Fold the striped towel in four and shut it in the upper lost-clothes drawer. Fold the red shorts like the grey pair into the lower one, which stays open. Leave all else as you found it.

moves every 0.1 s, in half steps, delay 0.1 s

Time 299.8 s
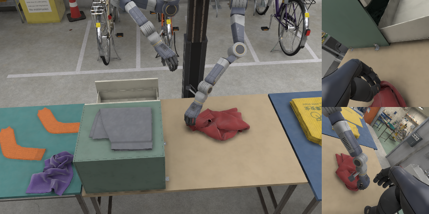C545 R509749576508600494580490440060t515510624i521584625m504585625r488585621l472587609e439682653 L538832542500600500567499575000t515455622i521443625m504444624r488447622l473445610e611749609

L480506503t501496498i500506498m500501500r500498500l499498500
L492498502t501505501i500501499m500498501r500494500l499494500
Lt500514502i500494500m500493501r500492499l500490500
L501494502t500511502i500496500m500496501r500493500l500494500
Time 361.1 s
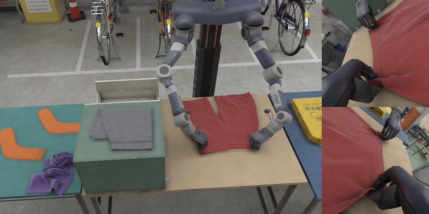C545 R551841506500600500598500480000t515544622i522557626m505557624r487553622l473554609e502763576 L633843505495600498594505533000t517456621i521441625m504442625r488447622l472445609e664775586

L507502504t499505501i500501499m500499499r500493500l500493501
L510502506t498514503i500495500m500494500r500489500l501491500
L510502507t498513503m500496500r500492500l500492500
L508500508t499516502i500490501m500492500r500491500l500491500
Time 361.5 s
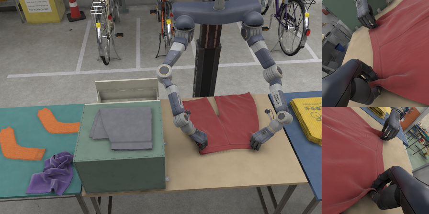C545 R551841506500600500598500480000t515544622i522557626m505557625r487553622l473554609e502763576 L634843505495600498594505533010t516464623i521439625m504438625r488439622l472438609e664775586

L508500508t500507501i500493501m500495500r500496500l500495500
R501498502 L508502506t500507500i500489500m500491500r500493500l500492500
L506500507501500502500t500503500i500493500m500495500r500496500l500496500
L506500507t500508500i500490500m500491500r500493500l500493500
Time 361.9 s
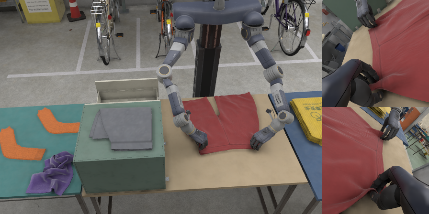C545 R551841506500600500598500480000t515544622i522557626m505557625r487552622l473554609e502763576 L636843506495600498594505533030t515474624i521429625m504429625r488431622l472429610e665776587

L506500507t500507500i500493500m500494500
L506500507t500512500i500491500m500492500r500493500l500493500
Rt502515494 L507500509t500511500i500493500
L508500508t500513500m500497500r500494500l500494500
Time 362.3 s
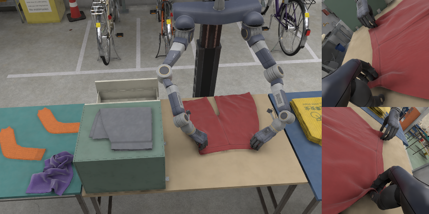C545 R551841506500600500598500480000t515544622i522557626m505557624r487552621l473554609e502763576 L637843507494600498594506533047t515482624i521419625m504420625r488424622l472422610e666776587

L506502507t500510499i500501500m500501500
Rm500495498 L504502505i500503500
Lt500505500
L501500504t500502500i500502500
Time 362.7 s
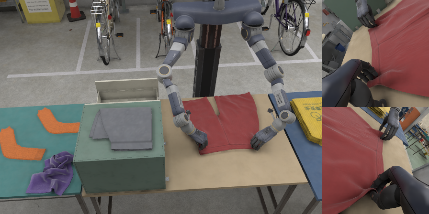C545 R551841506500600500598500480000t515544622i522558626m505557625r487552621l473554609e502763576 L638843507495600498594506533057t515491623i521419625m504419625r488420622l472418610e667776588

Lt500500501m500501500
Lt500499501
Lt500498501i500501500
Lt500497501m500501500
L505498505t500496500
L510496507500500500500t500496500
L517496510t500497500e511494503
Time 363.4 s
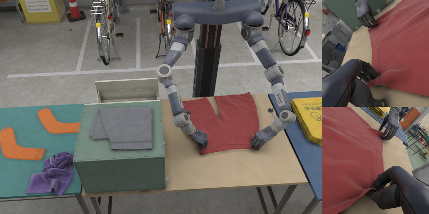C545 R551841506500600500598500480000t515544622i522558626m505557625r487552621l473554609e502763576 L639843507495600499594505533054t515489625i521420625m504420625r488420622l472418610e667776588

L522494513
L528494511
L528498513
L528496511
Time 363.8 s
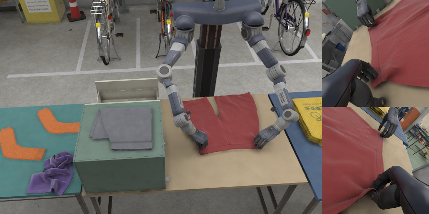C545 R551841506500600500598500480000t515544622i522558626m505557625r487552621l473554609e502763576 L644843509495600499594506533051t516487625i521420625m504420625r488420622l472418610e671776590

L524494510
L515494508
hold
hold
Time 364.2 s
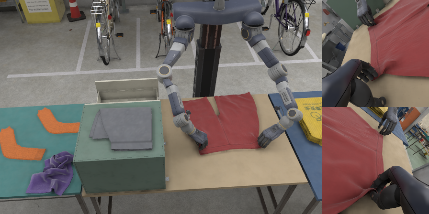C545 R551841506500600500598500480000t515544622i522558626m505557625r487552621l473554609e502763576 L649842510495600499594506533051t516486625i521420625m504420625r488420622l472418610e673776591

hold
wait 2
L497498505
hold
hold
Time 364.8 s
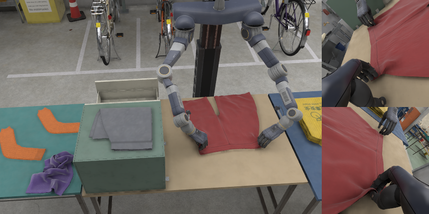C545 R551841506500600500598500480000t515544622i522558626m505557625r487552621l473554609e502763576 L648842510495600499594506533051t516486625i521420625m504420625r488420622l472418610e673776591

L499498502
hold
L499496504
L502488508
L506476513499498498500t500499500r500503500l500502500
L507462519499496498500i500501500r500501500l500501500
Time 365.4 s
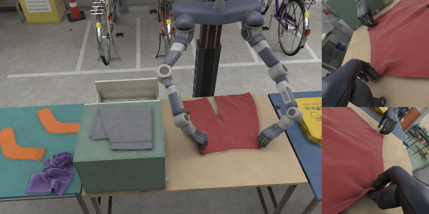C545 R551841506500600500598500480000t515544622i522558626m505557625r487552621l473554609e502763576 L649841511495600499594505533051t516486625i521420625m504420625r488420622l472418610e674776592

L509452525501496498500i500501500r500502500l500502500
L510444528501496498500t500494499i500503500m500502500r500505500l500505500e536492525
L509442531501496496500t499498500i500502500r500501500l500501500
L507442533501496496500t500494499i500504500
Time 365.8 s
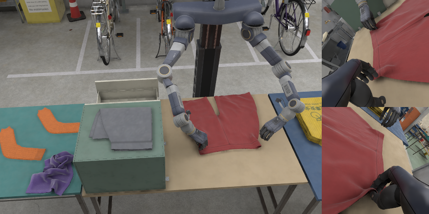C545 R551841506500600500598500480000t515544622i522558626m505557625r487552621l473554609e502763576 L651830516497600499593503536047t516483624i521422625m504421625r488424622l472422610e681777598

L505442534501496498500t500501500i500501500r500499500
L501444535501496498500t500501500m500501500
L498446538501496498500t500502500l501501500
L496448538502496499500m500501500e523492523
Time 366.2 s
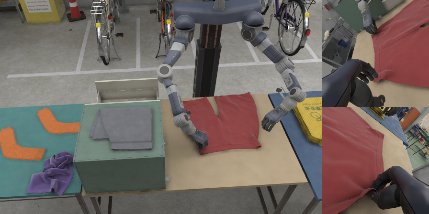C545 R551841506500600500598500480000t515544622i522558626m505557625r487552621l473554609e502763576 L652818523500600499592500539044t515483624i521424625m504423625r488423622l472420610e688776605

L494450539t500499500i500501500r500501500e522490521
L495450541500498500500t500494500i500503500m500501500
L493450543500498500500t499500500i500501500m499500500l500501500
L491452544500498500500t500494500i500503500m500502500
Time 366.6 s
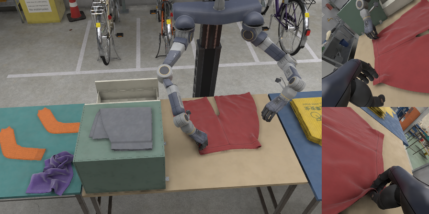C545 R551841506500600500598500480000t515544622i522558626m505557625r487552621l473554609e502763576 L651805533500600499591500541040t515480624i521425625m504424625r488424622l473421610e694775613

L488454545502498499500t500501500i500501500m500500501r500501500l500501500
L486454545502496499500i500501500m500502500
L486454547r500501500l500501500
L484454548501498502500i500499500e514490519
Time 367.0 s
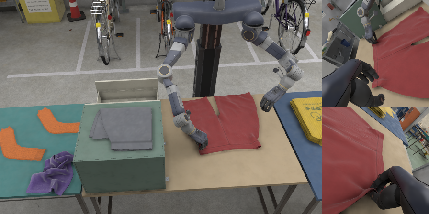C545 R551841506500600500598500480000t515544622i522558626m505557625r487552621l473554609e502763576 L649797541501600500590499543039t515480624i521427625m504425626r488424622l473422610e696774616

L482456548501498502500i500501500r500501500l500502500e514490519
L479458551500498500500t500499500i500501500m500501500e511492516
L478458554500498500500t500501500i500501500m501500500r500502500e510494514
L476460554500496500500t500494500i500503500m500502500e507494510
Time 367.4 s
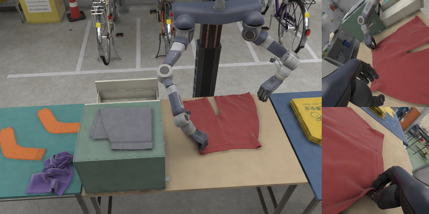C545 R552841506500600500598500480000t515544622i522558626m505557625r487552621l473554609e502763576 L645787552500600499589500545039t515480624i521427625m504426625r488425622l473424610e699773621

L474462555t500498500i500501500l500501500e509492510
L473466551t500494499i500503499
L476470548502498501500t500501500i500499500
L482478538
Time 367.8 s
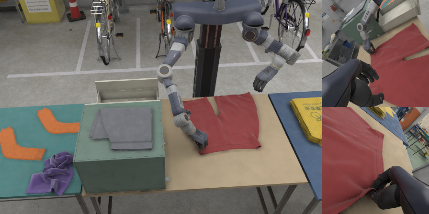C545 R551841506500600500598500480000t515544622i522558626m505557625r487552621l473554609e502764576 L639779564500600499589500546032t515476624i521430625m504428625r488427622l473425610e701771624

L485484527
L492492515500500500500
hold
hold
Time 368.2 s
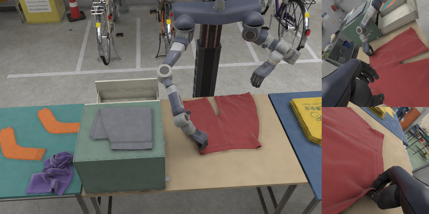C545 R551841506500600500598500480000t515544622i522558626m505557625r487552621l473554609e502764576 L637777568500600500588500547035t515478624i521428625m504428625r488427622l473425610e702771625

hold
L499498502
L493500504
L483502505
L469506509500502500500t500501500i500499500m500499500
L458510512500504500500
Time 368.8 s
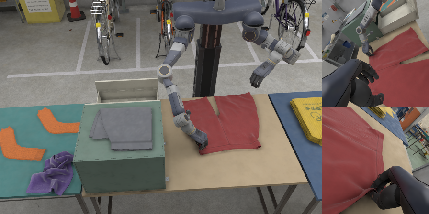C545 R552841506500600500598500480000t515544622i522558626m505557625r487552621l473554609e502764576 L635777569500600500588500547035t515478624i521428625m504428625r488427622l473425610e702771624

L448514514500504500500t500502500i500499500r500499500l500499500e490502480
L442516516500506500500t500501500i500499500e489500474
L440516517500506500500t500501500m500499500
L438518515500504500500
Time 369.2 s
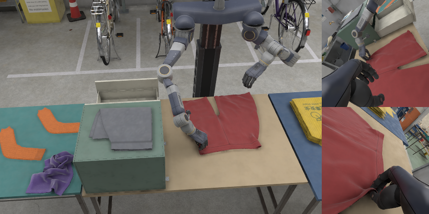C545 R551841506500600500598500480000t515544622i522558626m505557625r487552621l473554609e502763576 L625780571500600500590500544038t515480624i521427625m504427625r488426622l473424610e700771619

L438518515498504501500t500501500i500499500r500499500l500499500
L440518515498506501500
L440518515500506500500t500501500i500499500m500499500l500498500
L440520517500506500500t500501500
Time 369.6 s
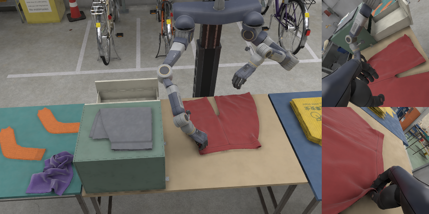C545 R551841506500600500598500480000t515544622i522558626m505557625r487552621l473554609e502763576 L611784574500600500591500541039t515480624i521426625m504426625r488425622l473424610e695773612

L440522515t500502500i500499500m500499500r500499500e474504466
L440522515501504502500e471502464
L442520514501506502500i500499500m500499500r500498500l500499500
L442520514498506501500i500499500
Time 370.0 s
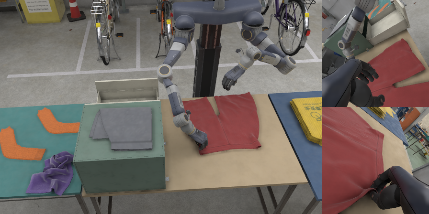C545 R551841506500600500598500480000t515544622i522558626m505557625r487552621l473554609e502763576 L598789577500600500593499537042t515482624i521425625m504425625r488424622l473422610e689773603

L442522514498506501500i500499500m500499500
L442524514
L442524514500504500500t500501500i500499500m500499500r500499500l500499500
L443524512500506500500
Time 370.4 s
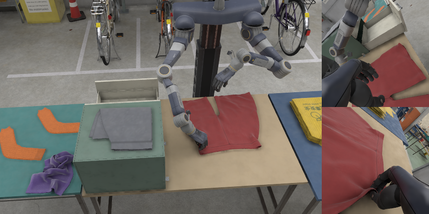C545 R551841506500600500598500480000t515544622i522558626m505557625r487552621l473554609e502763576 L585794580500600500594500534043t515482624i521424625m504424625r488423622l472422610e680775596

L443524512501506502500t500502500i500499500m500499500l500499500
L444524514501504502500i500499500e458504476
L444524514498504501500i500499500m500499500r500499500l500499500
L443526512498504501500
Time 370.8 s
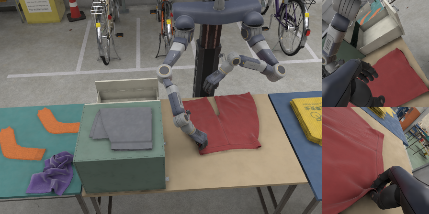C545 R551841506500600500598500480000t515544622i522558626m505557625r487552621l473554609e502763576 L572800582500600501595500530045t514484624i521423625m504423625r488422622l472421610e670777590

L443528512500504500500i500499500m500499500l500499499
L445528511500504500500
L445528511499504502500t501501500i500499500m500499500r500499500l500499500
L445528511499504502500
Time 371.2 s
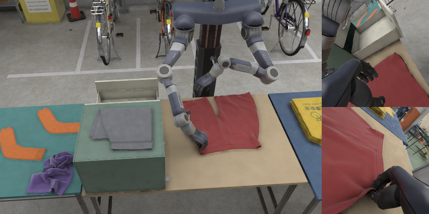C545 R551841506500600500598500480000t515544622i522558626m505557625r487552621l473554609e502763576 L559806584501600500596499527047t514484624i521422625m504422625r487422622l472420609e658778586

L447530511500504500500
L447530511500504500500t500501500e454500492
L445530511499504502500i500499500m500499500r500499500l500499500e457500493
L447532511499504502500
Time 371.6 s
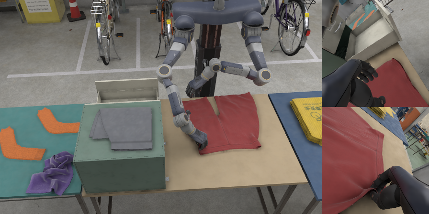C545 R551841506500600500598500480000t515544622i522558626m505557625r487552621l473554609e502763576 L547813587501600500597499523048t515485624i521422625m504421625r487421622l472419610e648780584

L447534511500504500500t500501500i500499500
L446532509500504500500
L451532510499504502500t500501500i500499500m501499500r500499500l500499500
L455530508499504502500
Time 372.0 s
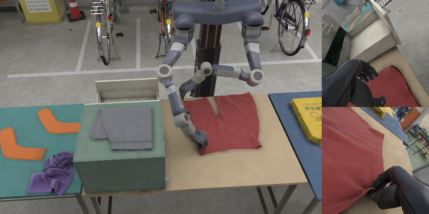C545 R551841506500600500598500480000t515544622i522558626m505557625r487552621l473554609e502763576 L535820588501600500598499520050t515486624i521421625m503421625r487420622l472418610e637780584

L463524508
L472516506
L485510504500502500500
hold
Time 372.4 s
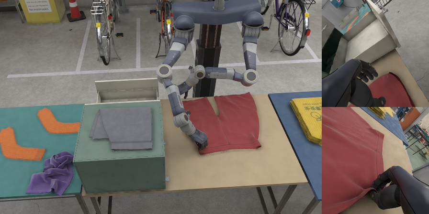C545 R551841506500600500598500480000t515544622i522558626m505557625r487552621l473554609e502763576 L526826590500600500598500518051t515486624i521420625m504420625r487419622l472417610e629781585

hold
L502498501
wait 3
L504500501
hold
